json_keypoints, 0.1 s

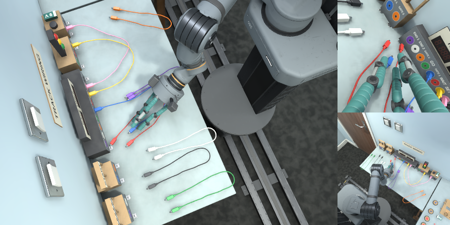R 591 80 37, 83 29 -47, 44 16 88, 26. Base. Camera 575 348 1078, -10 -25 -96, -93 37 0
{"arm": {"points": [490.8, 44.2, 93.8, 580.6, 75.9, 17.2, 600.8, 83.3, 57.8]}, "base": [0.0, 0.0, 0.000]}

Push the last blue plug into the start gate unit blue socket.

{"arm": {"points": [500.2, 45.5, 81.8, 589.4, 78.7, 5.2, 609.5, 86.5, 45.8]}}
